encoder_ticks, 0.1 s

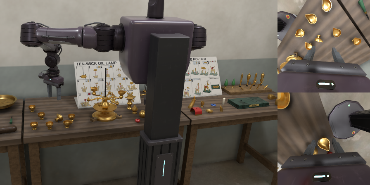R joints 78 30 -126 115 -54 -27 98, 287 -115 812, 1 0 -100, -95 31 0, 57. L joints 92 73 -112 97 -69 -2 62, 429 414 922, 0 0 -100, 78 63 0, 57. Torso joints 813. Base. Camera -1132 511 1536, 87 -34 -35, -34 -94 6
2932,2391,616,3356,1431,1741,3160,57,3090,2880,770,3151,1263,2024,2754,57,813,0,0,2048

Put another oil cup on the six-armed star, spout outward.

2932,2396,616,3356,1437,1746,3154,30,3090,2880,770,3151,1263,2024,2754,57,813,0,0,2048
